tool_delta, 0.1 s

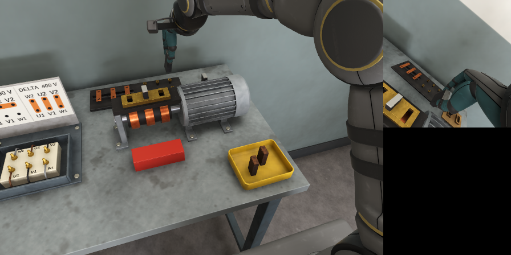R -60 345 579, -17 98 3, -27 -7 96, 12, tips 12 22 104, 13 54 105, 5 38 52. Base. Camera 1356, -1 72 69, 100 1 0

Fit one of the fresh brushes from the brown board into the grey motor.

R562466505498507499488t501511497i501489497m500500500 B500500500
